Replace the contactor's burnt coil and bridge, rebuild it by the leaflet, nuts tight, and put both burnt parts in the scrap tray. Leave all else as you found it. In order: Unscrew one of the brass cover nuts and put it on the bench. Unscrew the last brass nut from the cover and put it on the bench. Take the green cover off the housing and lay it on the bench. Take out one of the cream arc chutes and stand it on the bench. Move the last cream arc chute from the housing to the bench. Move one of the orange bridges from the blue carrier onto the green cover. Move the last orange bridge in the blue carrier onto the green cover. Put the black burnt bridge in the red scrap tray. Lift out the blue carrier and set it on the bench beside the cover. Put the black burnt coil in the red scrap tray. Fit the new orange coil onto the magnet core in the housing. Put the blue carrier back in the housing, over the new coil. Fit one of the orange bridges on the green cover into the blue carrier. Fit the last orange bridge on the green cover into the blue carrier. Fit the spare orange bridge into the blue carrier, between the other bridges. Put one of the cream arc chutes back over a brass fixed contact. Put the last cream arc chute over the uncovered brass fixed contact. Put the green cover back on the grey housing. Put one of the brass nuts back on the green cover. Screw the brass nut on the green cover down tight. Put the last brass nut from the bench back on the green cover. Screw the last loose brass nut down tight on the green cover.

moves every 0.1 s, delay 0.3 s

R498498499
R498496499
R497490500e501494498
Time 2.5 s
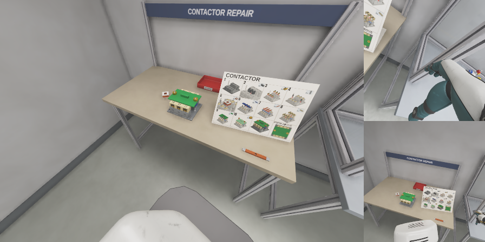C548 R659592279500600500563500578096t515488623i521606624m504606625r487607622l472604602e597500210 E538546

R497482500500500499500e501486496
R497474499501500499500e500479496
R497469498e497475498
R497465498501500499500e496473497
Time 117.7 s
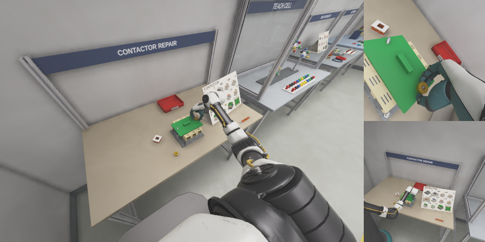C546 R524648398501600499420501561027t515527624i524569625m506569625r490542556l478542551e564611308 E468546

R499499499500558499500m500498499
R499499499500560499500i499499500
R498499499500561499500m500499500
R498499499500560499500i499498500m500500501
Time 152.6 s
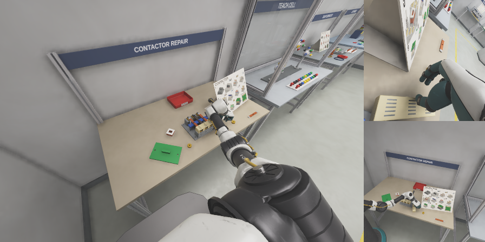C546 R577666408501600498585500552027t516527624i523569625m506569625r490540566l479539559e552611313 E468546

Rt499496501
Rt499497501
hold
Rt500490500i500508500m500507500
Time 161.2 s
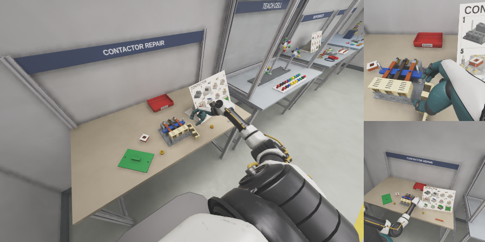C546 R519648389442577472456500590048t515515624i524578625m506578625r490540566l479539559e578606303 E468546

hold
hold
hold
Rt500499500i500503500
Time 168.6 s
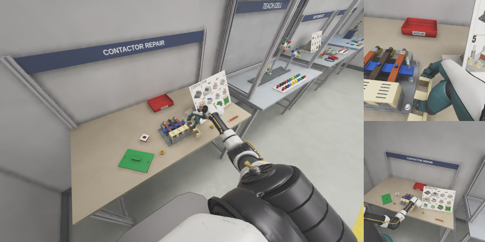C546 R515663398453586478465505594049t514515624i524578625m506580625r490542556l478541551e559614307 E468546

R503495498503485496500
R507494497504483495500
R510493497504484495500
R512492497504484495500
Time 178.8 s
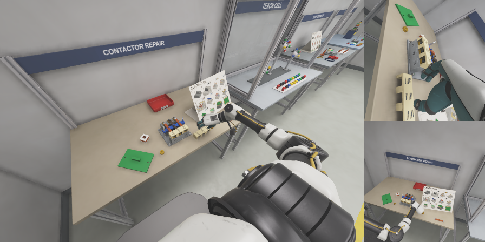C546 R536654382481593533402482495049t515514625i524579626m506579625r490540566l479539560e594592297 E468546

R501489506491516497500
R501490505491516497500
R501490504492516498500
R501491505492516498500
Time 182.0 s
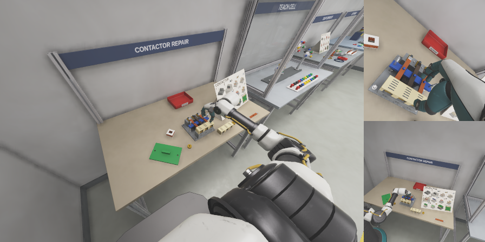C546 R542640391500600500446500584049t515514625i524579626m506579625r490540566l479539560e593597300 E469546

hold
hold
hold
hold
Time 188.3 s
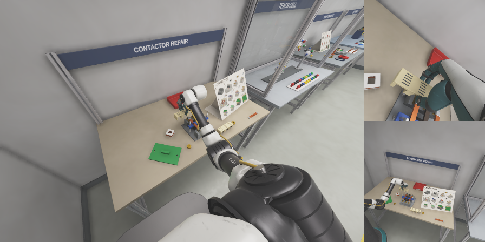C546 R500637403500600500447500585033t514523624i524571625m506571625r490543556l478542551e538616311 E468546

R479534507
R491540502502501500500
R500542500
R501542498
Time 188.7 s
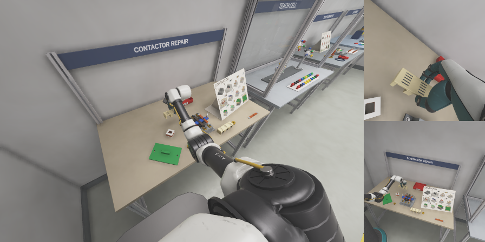C546 R483643410500600500447500585033t515523624i524571625m506571625r490543556l478542551e519610315 E469546

R501538498
R500531498
R500520499
R500513499
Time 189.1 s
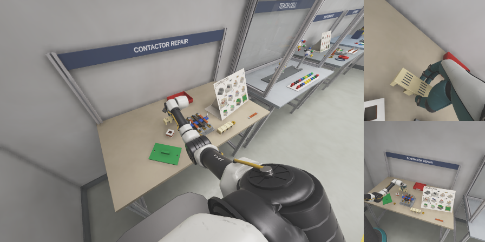C546 R481660411500600501447499585033t515523624i524571625m506571625r490543556l478542551e516611314 E468546

R500508499t501519495
hold
R500499498
hold
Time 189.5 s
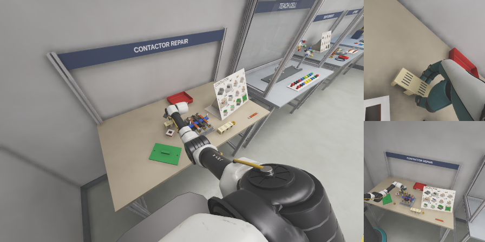C546 R482669411500600501447499585033t515523624i524571625m506571625r490543556l478542551e515610314 E468546

hold
Rt501510498i500495499m500495499
Rt500499500i500499500m500499500
Rt500498500i500502500m500502500
Rt500496500i500504500m500504500
Rt500493500i500507500m500507500r500499502l500499501
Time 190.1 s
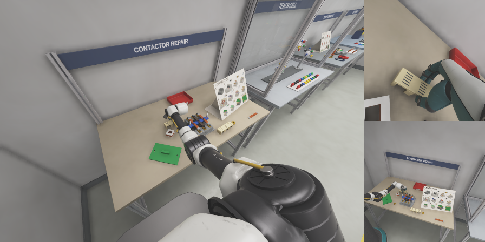C546 R482669411500600502447499585033t515523624i524571625m506571625r490543556l478542551e515610314 E468546

Ri500506500m500507500r500500504l501498505
Rt500496500i500503500m500503500r500499504l500499504
Rt501499500r500498506l501498504
Rr500498505l501499504
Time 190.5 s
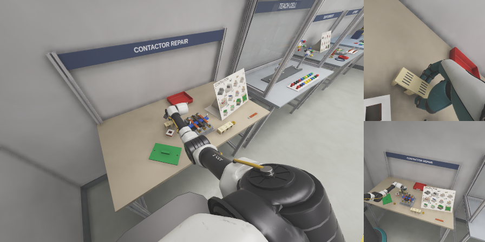C546 R482670411500600501447499585042t514518624i524576626m506576625r490543556l478541551e515610314 E468546

Rr500499504l501499504
R500494499
R500488499r500500502
R500481498
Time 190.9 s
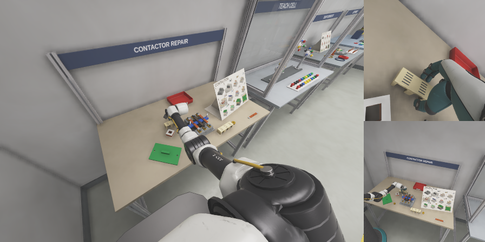C546 R482670411500600502447499585049t515515624i524579626m506579625r490541563l479539556e515610314 E468546

R500476498
R500479498l500500501
R500487499
hold
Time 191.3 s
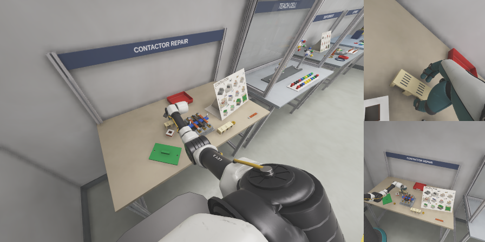C546 R482666411500600502447499585049t515515624i524579626m506579625r490540566l479539559e515611313 E468546

hold
hold
hold
hold
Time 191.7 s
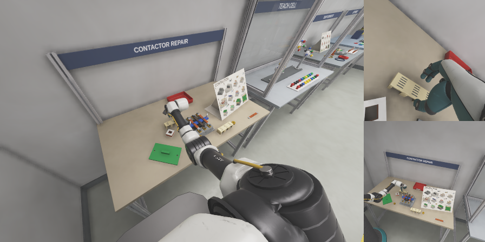C546 R482661411500600502447499585049t515515624i524579626m506579625r490540566l479539560e516611313 E468546

hold
R500498498
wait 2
R500486498t500512500i500488500m500488500
R500473498
R500461498t500508500i500492500m501492500
R502458497t501515497i499492498m500493498r500500499l500501499
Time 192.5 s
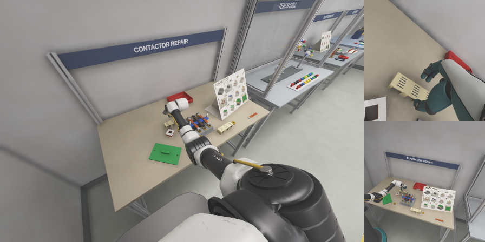C546 R482661411500600502447499585048t515515624i524578626m506578625r490540566l479539560e516611313 E468546

R507461495500501500500t500503500i500498500m500498500r500499500l500501500
R511471493499504500500t501516495i499490498m500491497r500500499l500500499
R512483492499510500500t499497501i500501501m500501501r500500501l501500500
R511490493500516500500t499495501
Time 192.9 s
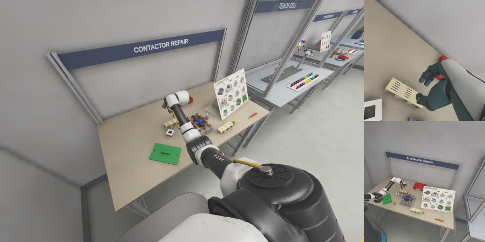C546 R482646411500600502447498585019t516531623i523565625m506565624r490540566l479539559e517611314 E468546

R511494492500519500500l500500501
R512495492500519500500
R515497491500519500500
R517498490500520500500r500500499
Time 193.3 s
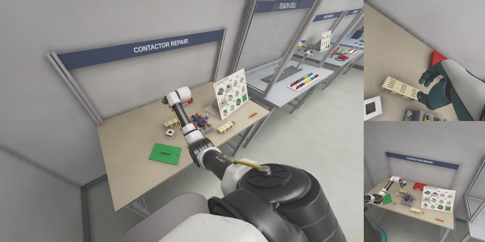C546 R487640408500600502462498592019t515531624i523564626m506565625r490540566l479539559e519613312 E468546

R518499489499520500500
R517499489499519500500
R518498490500519500500
R518498490500519500500
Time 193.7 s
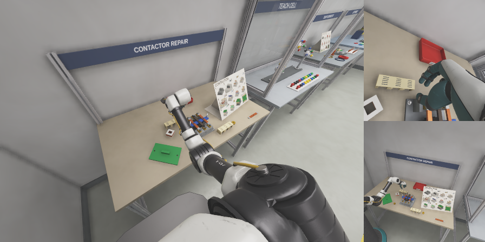C546 R494640405500600502488498599022t515529624i523565626m506566625r490540566l478539560e520617308 E468546

R518498489500519499500
R517498489499519499500
R518499489499519500500
R518498490500519500500
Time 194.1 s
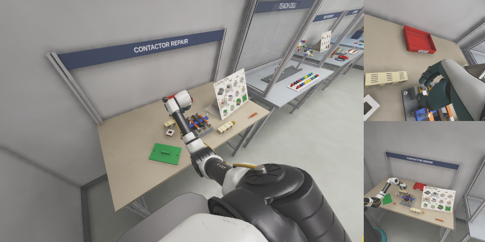C546 R501640401500600501515499599022t515529624i523565626m506566625r490540566l478539560e521620305 E468546

R519498490500519500500
R517498489500519500500
R518498489499520499500
R518498489499520499500
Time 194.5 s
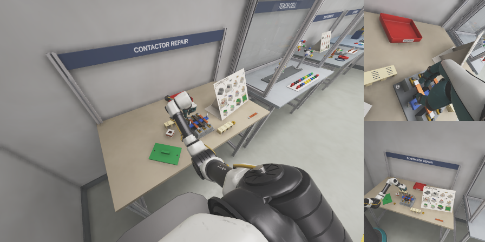C546 R508640397500600501541499591022t515528624i523565626m506566625r490540566l478539560e522621303 E468546

R517498490500519500500
R517499490500519500500
R514499492500519500500
R511500493499518500500
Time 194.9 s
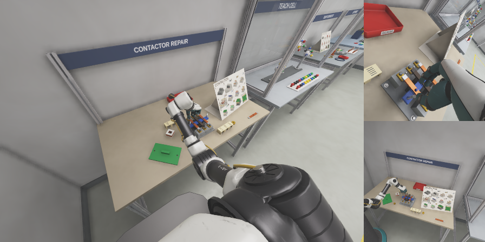C546 R515640393500600500564500577022t515528624i523565626m506566625r490540566l478539560e523621303 E468546

R510503494499514500500
R510508493500509499500
R508515494
R505519495
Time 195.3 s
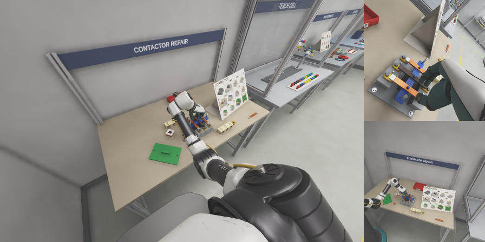C546 R521640391500600500581500558022t515528624i523565626m506566625r490540566l478539560e524621304 E468546

R502513497
R500505498
hold
hold
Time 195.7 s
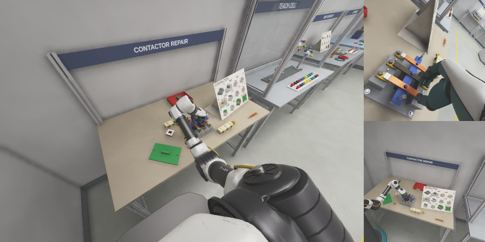C546 R524647389500600500584500554022t515528624i523565626m506566625r490540566l478539560e526623302 E468546

R500498499
R500503499
R500511499
R500518499500501501500
R500518499
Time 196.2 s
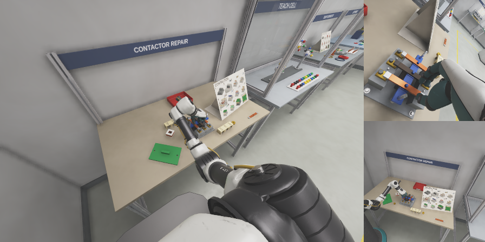C546 R524648389500600500584500554022t515528624i523565626m506566625r490540566l478539560e526623302 E468546

R500516498500500500500
R499512498
R499507498
hold
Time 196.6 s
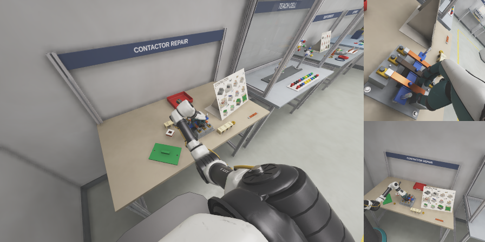C546 R524654389500600500585501553022t515528624i523565626m506566625r490540566l478539560e526624300 E468546

hold
R500499499
hold
hold
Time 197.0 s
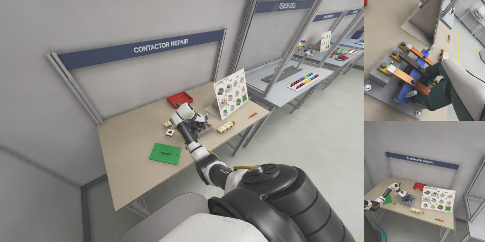C546 R524658389500600500584500554022t515528624i523565626m506566625r490540566l478539560e526624299 E468546

hold
Rt500504500i500494500m500495500
hold
Rt500504500i500494499m500495500
Rt500504500i500499499m500495500
Rt500499500m500495500
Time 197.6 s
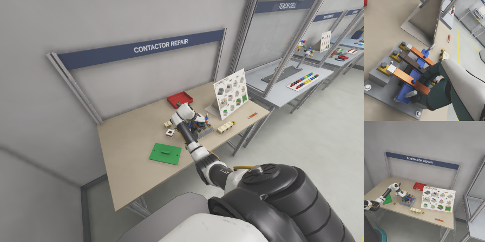C546 R524658389500600500584500554017t515530624i524562626m506563625r490540566l478539560e526624300 E468546

Rt501504499i500496499m500498499l500500499
Rt501513496i499492498m500495497r500500498l501500498
Rt502522492i498489496m500492495r500500497l501500497
Rt502522492i498489496m499491495r500500497
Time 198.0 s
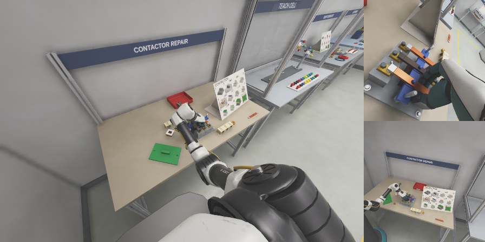C546 R524658389500600500584500554014t515531625i524561625m506559626r490540566l478539560e526624299 E468546

Rt502522492i498488496m499490495r500500497l501500497
Rr500500497
Rr500500497l500500498
R500495499r500500497l500500498
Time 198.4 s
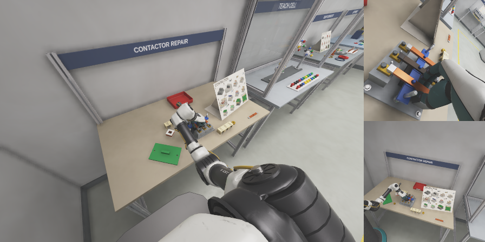C546 R524658389500600500584500554011t515533624i524559625m506559625r490540563l479539557e526624299 E468546

R500492499
R500487499r500501497l500501498
R499485498
R500482499
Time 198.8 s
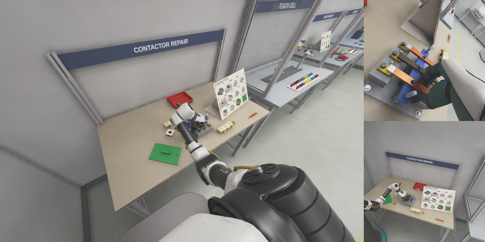C546 R524658389500600500584500554011t515533624i524559625m506559625r491540559l479539554e526624299 E468546

R500481499m500491496r499501499l500501499
R500483499
hold
Rr500502499l500501499
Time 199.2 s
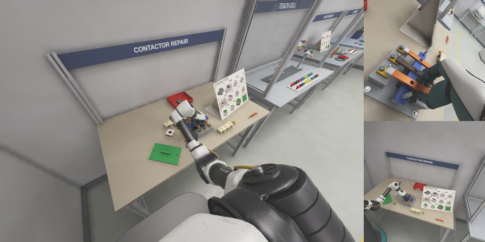C546 R524652389500600500584500554011t515533624i524559625m506558625r491541557l479540552e526624300 E468546

hold
hold
R499485498
R497473498
R493471497501499500500
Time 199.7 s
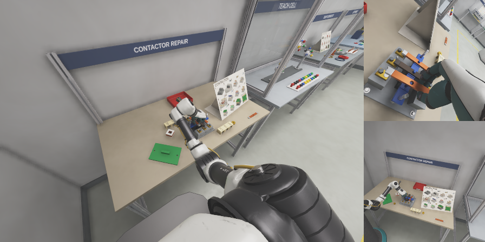C546 R524650389500600500584500554011t515533624i524559625m507559625r490543556l478542551e526623301 E468546

R489480495500497500500
R489488495500490501500
R490492496500484501500
R489497494500480501500
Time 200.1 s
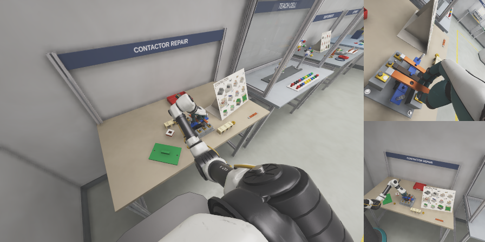C546 R523642389500600500584500554011t515533624i524559625m507559625r490543556l478542551e525622303 E468546

R486498493500480502500
R483498493500480502500
R482498493500480501500
R481498493500479501500
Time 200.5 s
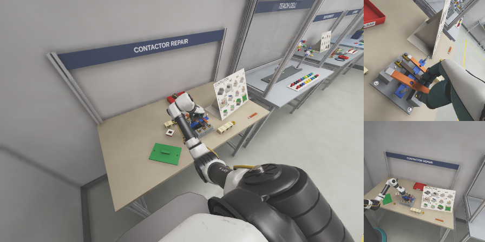C546 R519640387499600499573501569011t515533624i524559625m507559625r490543556l478542551e525624300 E468546

R482498493500480502500
R482498493500480502500
R482497493500480502500
R481497493500480502500
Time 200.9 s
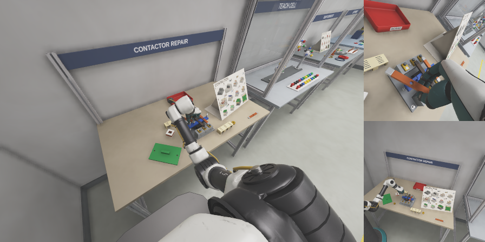C546 R512640385498600499550502586011t515533624i524559625m507559625r490543556l478542551e525626296 E468546

R481498492500480501500
R481498493500480501500
R482498493500480502500
R482497493500480502500t504522492
